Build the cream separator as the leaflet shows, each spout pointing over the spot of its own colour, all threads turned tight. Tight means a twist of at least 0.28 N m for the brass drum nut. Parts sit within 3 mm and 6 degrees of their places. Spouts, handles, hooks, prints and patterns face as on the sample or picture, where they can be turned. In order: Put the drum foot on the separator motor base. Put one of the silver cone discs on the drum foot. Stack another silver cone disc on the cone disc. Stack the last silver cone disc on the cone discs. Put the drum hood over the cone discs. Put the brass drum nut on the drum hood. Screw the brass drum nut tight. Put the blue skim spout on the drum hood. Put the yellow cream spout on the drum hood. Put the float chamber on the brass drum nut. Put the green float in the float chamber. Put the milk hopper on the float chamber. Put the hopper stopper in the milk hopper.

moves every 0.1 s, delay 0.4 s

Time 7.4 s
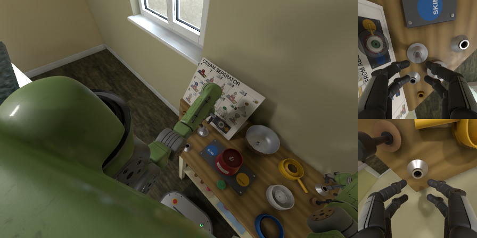C556 R689688277534594505486500599042t518471647i518529647m482529647r482471647e600614239 L536681367500600500414500449031t518524646i518476646m482476646r482523646e491623304

L499504500t500492500i500508500m500508500r500492500
Lt500488500i500512500m500512500r500488500
L499500499t500498499i500503499m500503499r500497499
L499501499t500494497i500510496m500510496r500490496
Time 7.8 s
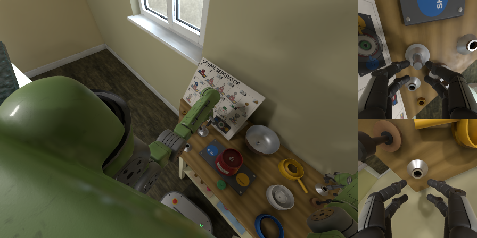C556 R689688277534594505486500599042t518471647i518529647m482529647r482471647e600614239 L536688367500600500414500449031t518524646i518476646m482476646r482523646e491625304

Lt500489494i500518491m500516492r500484492
Lt500484493i500523489m500522490r500478490
Lt500485494i500521491m500515493r500485493
Lt500485494i500521491m500512495r500488495
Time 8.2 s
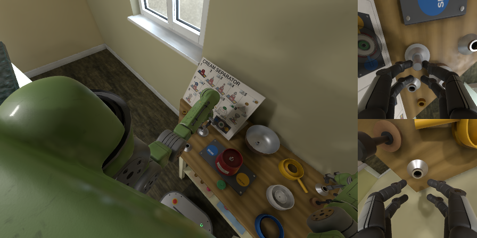C556 R689688277534594505486500599042t518471647i518529647m482529647r482471647e600614239 L536689367500600500414500449018t518517646i518483646m482485646r482515646e491626304

L499497499
Re501498501 L500487497500501499500e501501500
L503476494500504499500i500522490
L508469485500509500500
L514467475500515501500
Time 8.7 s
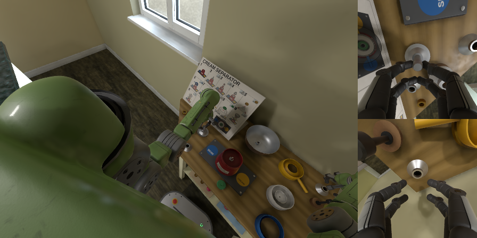C556 R689688277534594505486500599042t518471647i518529647m482529647r482471647e600614239 L536689367500600500414500449013t518515645i518485645m482494642r482506642e491626304

L517466470500518500500
L518467469500519500500
L518467469499519500500
R498499500 L519467469499519500500
